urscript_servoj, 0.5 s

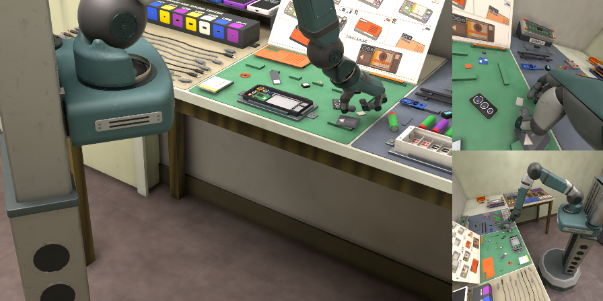R joints -11 54 107 -22 26, 629 139 12, 7 29 -96, 99 -17 2, 12, tips 17 27 106, 18 66 108, 6 44 74. Torso joints 694. Base. Camera -100 -1131 767, 26 82 -51, 95 -30 0
servoj([-0.1912, 0.9382, 1.8642, -0.3797, 0.4596])
rq_move(222)
set_thumb([0.017, 0.027, 0.106])
set_index([0.018, 0.066, 0.108])
set_middle([0.006, 0.044, 0.074])
set_torso([0.694])
set_base([0.000, 0.000, 0.0000])

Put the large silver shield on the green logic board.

servoj([-0.2063, 0.9905, 1.8090, -0.3769, 0.4612])
set_index([0.017, 0.066, 0.108])
set_base([0.000, 0.000, -0.0001])
